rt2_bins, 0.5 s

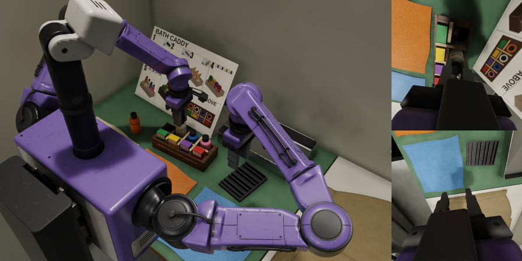R 357 -206 271, 0 0 -100, 100 1 0, 39. L 487 119 131, 0 0 -100, 99 11 0, 23. Base. Camera -251 -552 1062, 55 45 -70, 63 -78 0

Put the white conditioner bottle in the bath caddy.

0 128 128 128 128 128 128 149 128 128 118 128 128 128 218 128 128 128
